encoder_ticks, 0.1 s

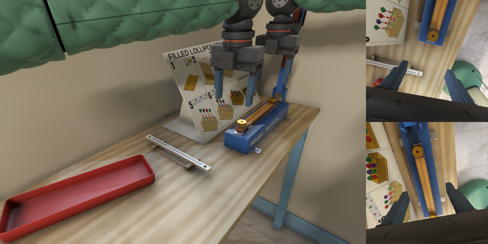R joints 110 32 -107 83 107 -86 97, 894 -149 179, 0 0 -100, -75 -66 0, 70. L joints 100 29 -89 99 99 -94 22, 768 18 178, 0 0 -100, -75 -66 0, 72. Torso joints 455. Camera 304 197 369, 88 -10 -47, -13 -99 -5
3303,2410,829,2996,3268,1071,3149,70,3189,2380,1031,3175,3176,979,2294,72,455

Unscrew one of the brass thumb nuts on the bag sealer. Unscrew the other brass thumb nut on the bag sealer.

3299,2399,830,2981,3269,1070,3161,70,3188,2374,1032,3170,3175,979,2284,69,455
